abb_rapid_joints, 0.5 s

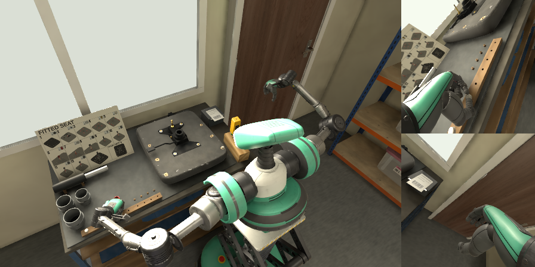R joints 92 84 -43 112 -106 93 -152, 496 -417 1055, 2 -14 -99, 99 -13 4, 55, tips 15 12 125, 21 82 126, 4 82 126, -13 83 122, -28 85 109. L joints 76 108 -85 88 142 -53 -79, 384 574 782, 4 -1 -100, -81 58 -4, 4, tips 18 -32 106, 19 -59 107, 6 -43 73, -10 -40 65, -21 -39 58. Torso joints 150. Base. Camera -296 558 1914, 60 -38 -71, -52 -85 2
T_ROB_R: MoveAbsJ [91.8,83.9,-43.1,112.1,-106.0,92.6,-152.5], vmax, fine, tool0;
T_ROB_R: g_MoveTo 55.3;
T_ROB_R: Set_thumb [14.9,11.9,124.6];
T_ROB_R: Set_index [20.9,82.3,125.6];
T_ROB_R: Set_middle [3.8,82.1,125.7];
T_ROB_R: Set_ring [-12.5,82.6,121.6];
T_ROB_R: Set_little [-27.7,84.7,109.4];
T_ROB_L: MoveAbsJ [76.3,108.4,-85.2,88.0,141.9,-52.5,-79.4], vmax, fine, tool0;
T_ROB_L: g_MoveTo 3.9;
T_ROB_L: Set_thumb [17.8,-32.2,105.9];
T_ROB_L: Set_index [18.8,-59.0,107.3];
T_ROB_L: Set_middle [6.4,-43.3,72.9];
T_ROB_L: Set_ring [-9.7,-40.1,64.8];
T_ROB_L: Set_little [-21.3,-39.0,58.3];
Set_torso [149.8];
Set_base [0.0,0.0,0.0];

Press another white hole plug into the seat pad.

T_ROB_R: MoveAbsJ [91.8,83.9,-43.1,112.1,-105.9,92.6,-152.5], vmax, fine, tool0;
T_ROB_R: g_MoveTo 55.6;
T_ROB_R: Set_thumb [15.0,11.7,124.6];
T_ROB_R: Set_index [20.8,82.5,125.6];
T_ROB_R: Set_middle [3.8,82.3,125.7];
T_ROB_R: Set_ring [-12.5,82.8,121.6];
T_ROB_R: Set_little [-27.6,84.7,109.4];
T_ROB_L: MoveAbsJ [76.3,109.1,-84.1,88.7,141.2,-53.2,-78.3], vmax, fine, tool0;
T_ROB_L: g_MoveTo 0.0;
T_ROB_L: Set_thumb [18.1,-37.8,103.9];
T_ROB_L: Set_index [19.9,-52.0,104.3];
T_ROB_L: Set_middle [6.4,-43.4,67.0];
T_ROB_L: Set_ring [-9.6,-40.0,59.1];
T_ROB_L: Set_little [-20.2,-40.0,54.0];
